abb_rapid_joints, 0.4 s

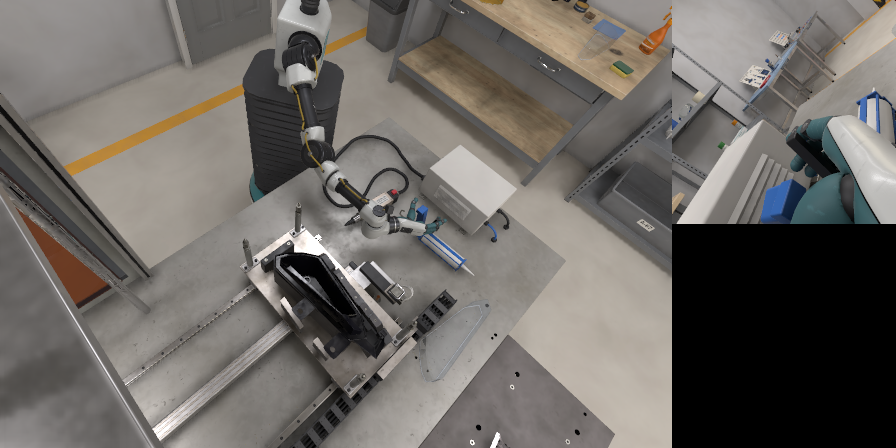R joints 38 51 45 129 -55 1, 605 -519 132, 52 85 -3, 85 -53 0, 96, tips 15 -17 120, 21 109 122, 4 86 125, -12 87 122, -28 97 106. Torso joints 278. Base. Camera 291 -1285 1182, 0 51 -86, 97 19 11
MoveAbsJ [37.8,51.5,45.2,128.9,-54.8,0.5], vmax, fine, tool0;
g_MoveTo 96.0;
Set_thumb [15.2,-16.6,120.4];
Set_index [21.1,108.8,122.3];
Set_middle [4.2,85.7,125.1];
Set_ring [-12.3,87.2,121.7];
Set_little [-27.9,96.5,106.2];
Set_torso [277.6];
Set_base [0.0,0.0,0.0];

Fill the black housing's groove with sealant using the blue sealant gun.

MoveAbsJ [37.8,51.5,45.3,128.9,-54.7,0.6], vmax, fine, tool0;
g_MoveTo 60.3;
Set_thumb [16.1,16.1,126.0];
Set_index [21.0,91.4,127.4];
Set_middle [4.2,77.4,124.2];
Set_ring [-12.3,91.9,121.7];
Set_little [-27.9,103.3,102.8];
Set_base [0.1,0.0,0.0];
